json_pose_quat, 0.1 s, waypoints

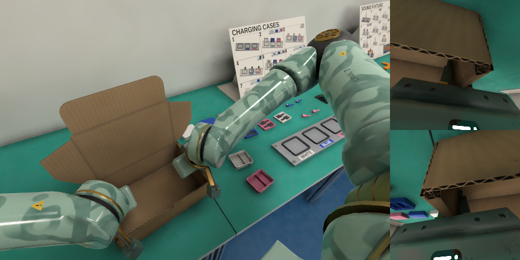R 450 -227 19, 46 -6 -89, 1 100 -6, 16. L 458 -3 24, 49 0 -87, 3 100 1, 15. Base. Camera 185 -50 468, 58 -44 -69, -61 -79 0
{"right": {"position": [0.450, -0.227, 0.019], "rotation": [0.234, 0.000, 0.972, -0.029], "gripper": 0.016}, "left": {"position": [0.458, -0.003, 0.024], "rotation": [0.255, 0.016, 0.967, 0.003], "gripper": 0.015}, "base": [0.000, 0.000, 0.000]}

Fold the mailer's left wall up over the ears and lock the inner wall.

{"right": {"position": [0.452, -0.228, 0.008], "rotation": [0.244, 0.002, 0.969, -0.043]}, "left": {"position": [0.459, 0.003, 0.005], "rotation": [0.254, 0.015, 0.967, 0.027], "gripper": 0.025}}
